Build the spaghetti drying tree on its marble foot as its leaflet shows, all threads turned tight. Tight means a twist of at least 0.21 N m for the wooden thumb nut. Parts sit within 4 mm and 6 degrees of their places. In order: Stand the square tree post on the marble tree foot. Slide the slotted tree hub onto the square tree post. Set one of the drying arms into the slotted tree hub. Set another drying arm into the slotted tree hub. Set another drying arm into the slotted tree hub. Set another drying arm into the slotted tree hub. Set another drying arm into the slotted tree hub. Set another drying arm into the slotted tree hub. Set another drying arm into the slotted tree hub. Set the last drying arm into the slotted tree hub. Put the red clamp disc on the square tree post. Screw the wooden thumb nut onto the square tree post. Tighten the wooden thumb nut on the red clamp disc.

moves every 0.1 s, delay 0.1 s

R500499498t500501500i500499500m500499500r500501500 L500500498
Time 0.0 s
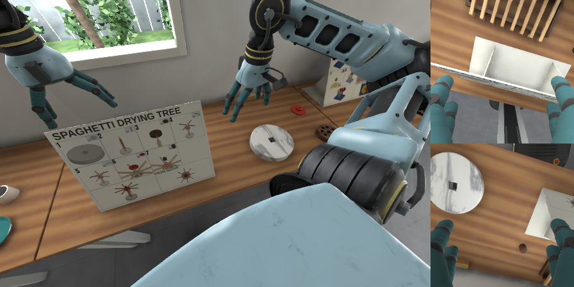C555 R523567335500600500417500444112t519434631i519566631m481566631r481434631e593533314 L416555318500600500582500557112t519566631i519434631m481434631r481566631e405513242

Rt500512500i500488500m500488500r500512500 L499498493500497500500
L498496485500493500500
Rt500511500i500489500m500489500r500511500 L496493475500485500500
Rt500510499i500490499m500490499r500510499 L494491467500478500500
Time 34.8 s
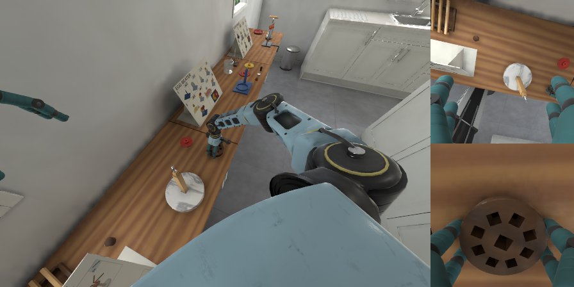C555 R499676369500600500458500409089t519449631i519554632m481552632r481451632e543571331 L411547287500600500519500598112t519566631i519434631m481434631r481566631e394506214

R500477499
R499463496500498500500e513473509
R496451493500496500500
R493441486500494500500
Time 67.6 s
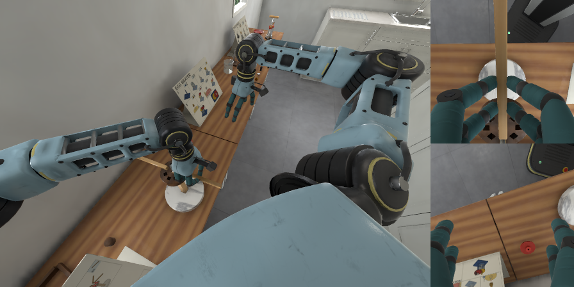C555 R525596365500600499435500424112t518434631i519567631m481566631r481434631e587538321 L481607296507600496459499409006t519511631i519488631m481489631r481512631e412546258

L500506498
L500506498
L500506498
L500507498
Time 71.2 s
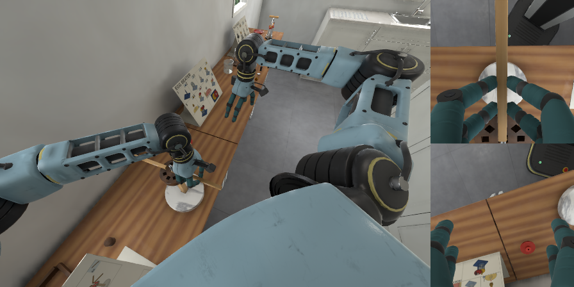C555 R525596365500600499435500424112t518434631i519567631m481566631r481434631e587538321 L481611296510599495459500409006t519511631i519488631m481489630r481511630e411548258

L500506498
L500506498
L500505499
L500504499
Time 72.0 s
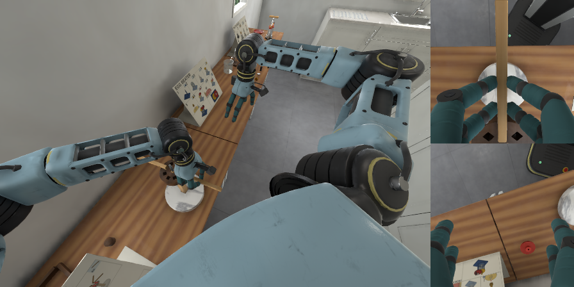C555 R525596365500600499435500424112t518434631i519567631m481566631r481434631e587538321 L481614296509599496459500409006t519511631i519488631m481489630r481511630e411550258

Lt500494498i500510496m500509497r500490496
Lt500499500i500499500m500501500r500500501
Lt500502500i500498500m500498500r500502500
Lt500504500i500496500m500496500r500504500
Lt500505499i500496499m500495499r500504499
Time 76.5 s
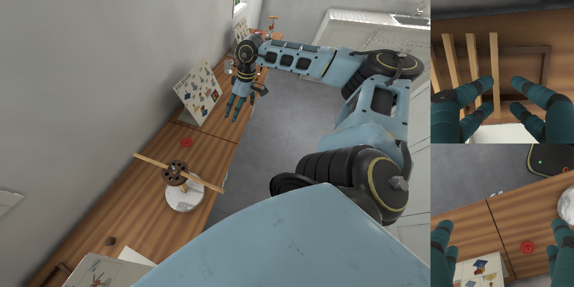C555 R525596366500600499435500424112t518434631i519567631m481566631r481434631e587538322 L347656206501600500545499589019t519518631i519482631m481482631r481518631e389550166

hold
hold
hold
hold
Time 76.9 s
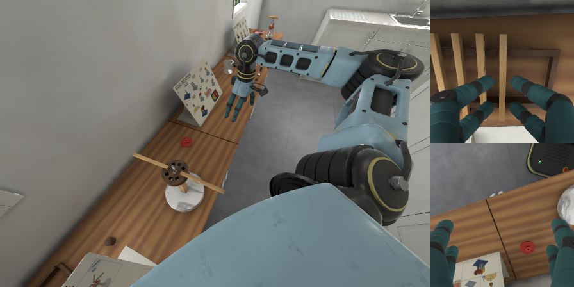C555 R525596366500600499435500424112t518434631i519567631m481566631r481434631e587538322 L346656205500600500544500590019t519518631i519482631m481482631r481518631e389551166

L501500501
hold
hold
L501499500
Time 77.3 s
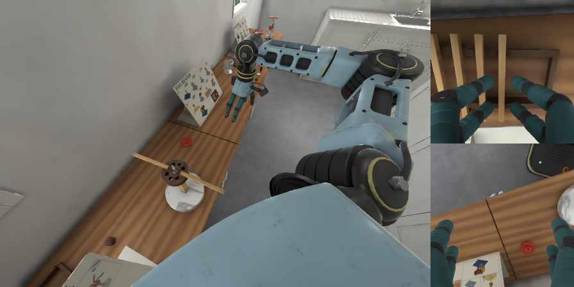C555 R525596366500600499435500424112t518434631i519567631m481566631r481434631e587538322 L346656206500600500544500590019t519518631i519482631m481482631r481518631e389551167

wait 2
L507505496
L514512493
L518523491
L517530492
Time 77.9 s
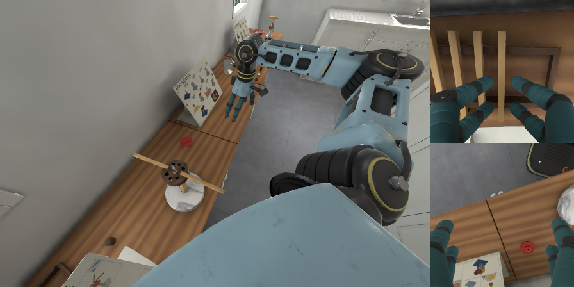C555 R525596366500600499435500424112t518434631i519567631m481566631r481434631e587538322 L349659205500600500544500590019t519518631i519482631m481482631r481518631e389551166

L512532494
L507529496
L503519498
hold
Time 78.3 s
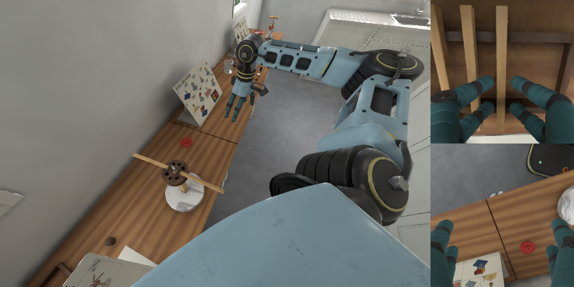C555 R525596366500600499435500424112t518434631i519567631m481566631r481434631e587538322 L353670203500600500544500590019t519518631i519482631m481482631r481518631e387555171

hold
L501499499
hold
hold
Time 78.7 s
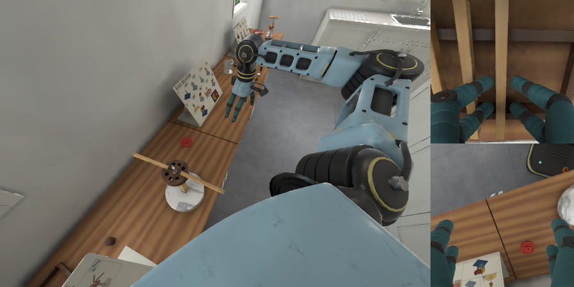C555 R525596366500600499435500424112t518434631i519567631m481566631r481434631e587538322 L353671203500600500544500590019t519518631i519482631m481482631r481518631e387555171

hold
Lt500495500i500505500m500506500r500496501
hold
Lt500495500i500505500m500506500
Lt500495500i500505500m500506500r500495500
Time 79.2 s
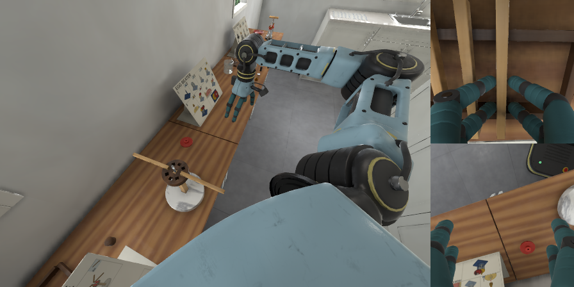C555 R525596366500600499435500424112t518434631i519567631m481566631r481434631e587538322 L353671203500600500544500590011t519513631i519486631m481486631r481514631e387555171

Lt500497500i500505500m500506500r500494500
Lt500501500i500501500m500501500r500496500
Lt500495497i500508496m500508496r500492496
Lt500490495i500515492m500515492r500485492
Lt500486494i500520490m500521489r500480490
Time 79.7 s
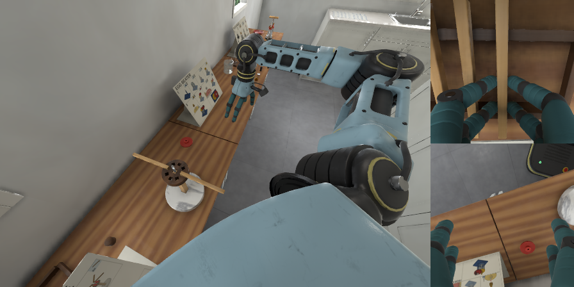C555 R525596366500600499435500424112t518434631i519567631m481566631r481434631e587538322 L353671203500600500544500590008t519512631i519488631m481488632r481512632e387555171

hold
L501493499
L501483499
L502469502
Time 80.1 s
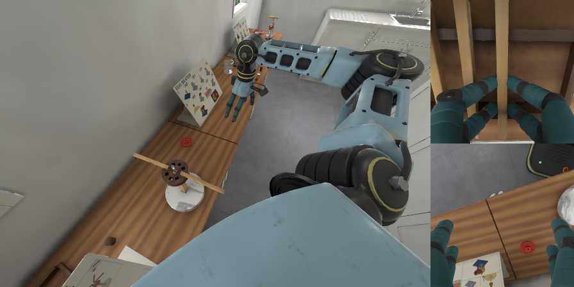C555 R525596366500600499435500424112t518434631i519567631m481566631r481434631e587538321 L353670203500600500544500590006t519511630i519489631m481489631r481512631e388554169

L504458505500498500500
L510452516500494500500
L518452532500488499500
L526456548500484499500
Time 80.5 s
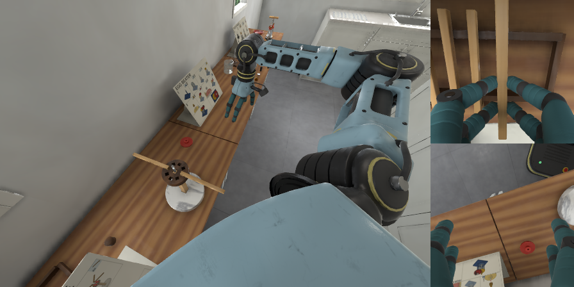C555 R525596366500600499435500424112t518434631i519567631m481566631r481434631e587538322 L355656206499600500540500592006t519511630i519489631m481489631r481512631e391548162

L531461557500480499500
L534465561499478500500
L535468563500476500500
L537470562500475500500
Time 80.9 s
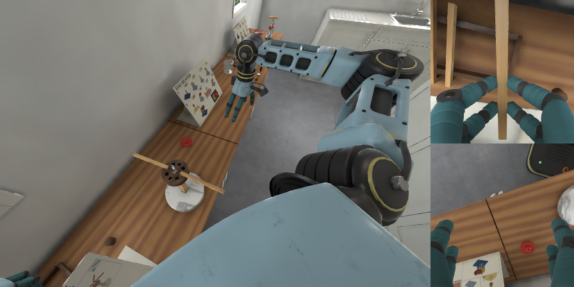C555 R525596366500600499435500424112t518434631i519567631m481566631r481434631e587538322 L365643225500600500518500598006t519511630i519489631m481489631r481512631e389548165

L539470561500474499500
L542470558500473499500
L546470556500472499500e485506538
L550470552500471500500e486503542
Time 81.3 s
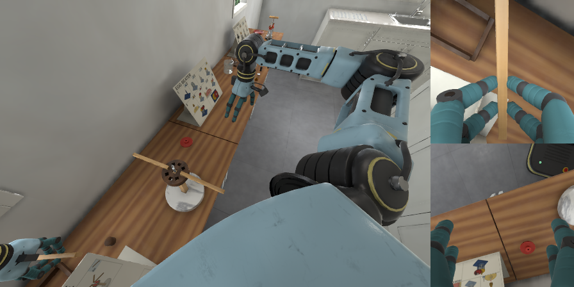C555 R525596366500600499435500424112t518434631i519567631m481566631r481434631e587538321 L378632246500600500486500599006t519511630i519489631m481489631r481512631e384551176

L553469548500471500500
L557469542500471500500
L560469538500471500500
L563470533500472499500
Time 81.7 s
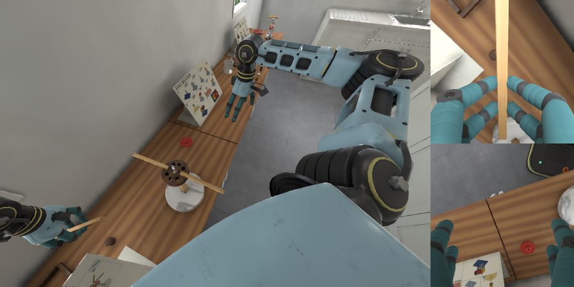C555 R525596366500600499435500424112t518434631i519567631m481566631r481434631e587538321 L396622263499600499453500589006t519511630i519489631m481489631r481512631e380552192

L565470528501472499500
L567471524501473499500
L569472520500474500500e506497557
L570473518500476499500e511496560
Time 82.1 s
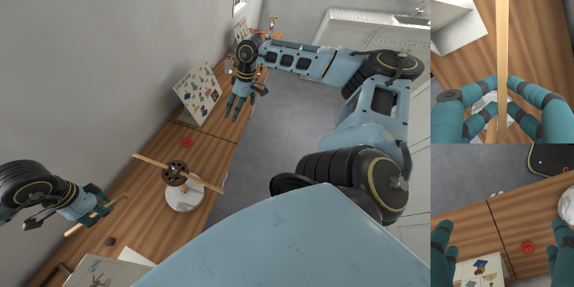C555 R525596366500600499435500424112t518434631i519567631m481566631r481434631e587538321 L418612273499600500427500569006t519511630i519489631m481489631r481512631e380552210

L571475518500478499500e516494562
L568480517500480499500e521495561
L563486515500483499500
L549498511500487499500
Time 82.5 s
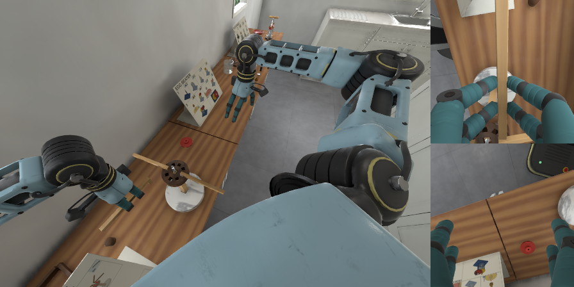C555 R525596366500600499435500424112t518434631i519567631m481566631r481434631e587539321 L442604280499600499412499548006t519511630i519489631m481489631r481512631e387550231

L531511506
L514517502501496499500
L504513499
L500506499
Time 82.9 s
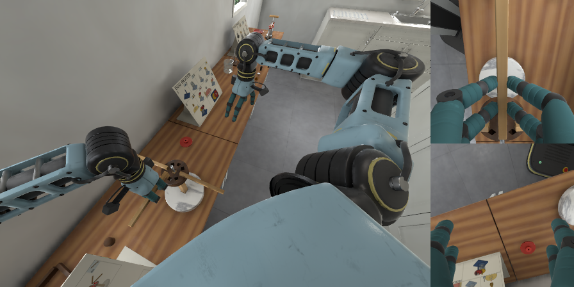C555 R525595365500600499435500424112t518434631i519567631m481566631r481434631e587538321 L452606282499600499408500539006t519511630i519489631m481489631r481512631e391552237

hold
hold
hold
hold
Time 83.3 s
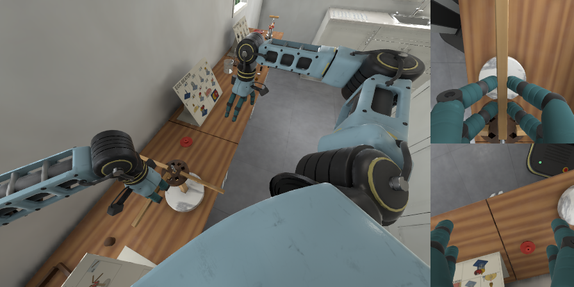C555 R525595366500600499435500424112t518434631i519567631m481566631r481434631e587538321 L453607282500600500408500539006t519511630i519489631m481489631r481512631e391552238

hold
L498499497
hold
hold
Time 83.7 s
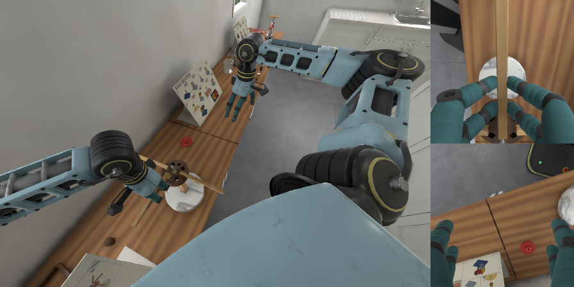C555 R525595365500600499435500424112t518434631i519567631m481566631r481434631e587538321 L452607282500600500408500539006t519511630i519489631m481489631r481512631e391552237

L500500498
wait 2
L500500499
L500501500499501500500
L500502500
L500504500
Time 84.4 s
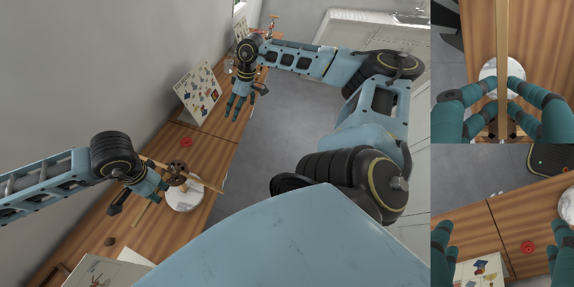C555 R525595366500600499435500424112t518434631i519567631m481566631r481434631e587538321 L453607282500600499408500540006t519511630i519489631m481489631r481512631e391552238

L500505499
L500506498
L500506498
L500506498
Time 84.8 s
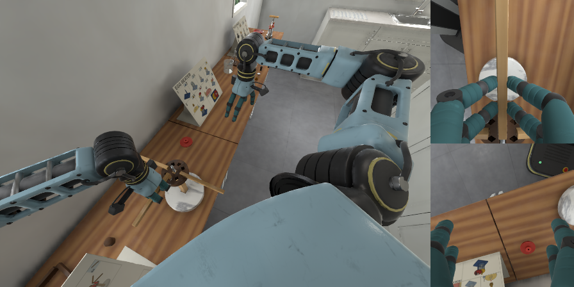C555 R525595365500600499435500424112t518434631i519567631m481566631r481434631e587538321 L453609282500600499408500540006t519511630i519489631m481489631r481512631e391553238

L499506498
L499506498
L499505499
L500505499
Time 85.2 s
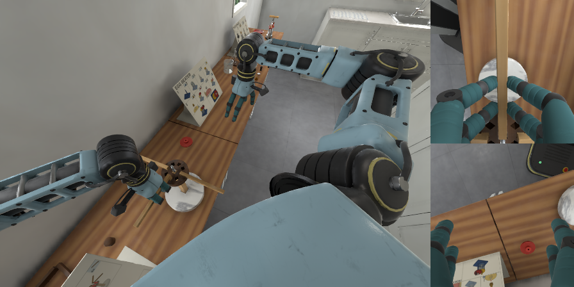C555 R525595366500600499435500424112t518434631i519567631m481566631r481434631e587538321 L453611282500600499408500540006t519511630i519489631m481489631r481512631e391554237

L500506499
L500506498
L500506498
L500506498
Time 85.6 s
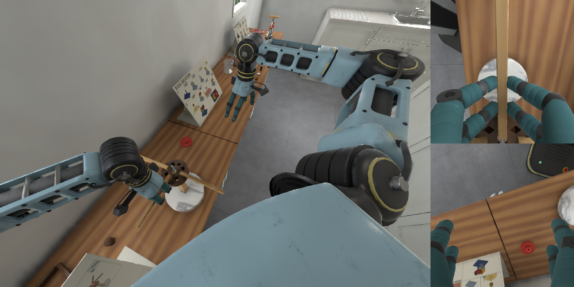C555 R525595365500600499435500424112t518434631i519567631m481566631r481434631e587538321 L453613282500600499408500540006t519511630i519489631m481489631r481512631e391555237

L500505498
hold
hold
Lt500489495r500481490
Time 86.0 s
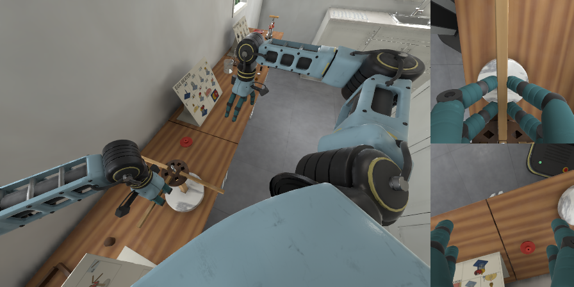C555 R525595366500600499435500424112t518434631i519567631m481566631r481434631e587538321 L453615282500600499408500540006t519511630i519489631m481489631r481512631e391556237

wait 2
Lt500494498i500510496m500510496r500490496
Lt500499500i500499500m500501500r500500501
Lt500502500i500498500m500498500r500502500
Lt500504500i500496500m500496500r500504500
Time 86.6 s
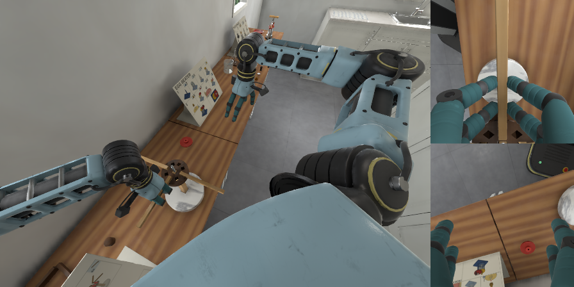C555 R525595366500600499435500424112t518434631i519567631m481566631r481434631e587538321 L453615282500600499408500540009t519512631i519487631m481488631r481513631e391556237

Lt500505499i500497499m500496499r500504499
Lt500503500
Lt500502500i500498500m500497500
Lr500502500
